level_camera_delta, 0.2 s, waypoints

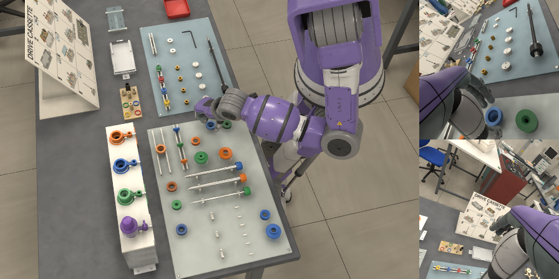R -59 661 953, 0 100 0, -99 0 11, 96, tips 15 -12 123, 21 106 124, 4 106 125, -13 107 122. L 5 1113 838, 0 100 0, 69 0 -73, 39, tips 15 -20 124, 24 -74 125, 6 -74 125, -10 -40 66. Base. Camera 1141, 0 82 57, 100 0 0

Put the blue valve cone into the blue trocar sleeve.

R500500500 L500506500500500500501t500501500i500500500m500500500r500500500 B500500500
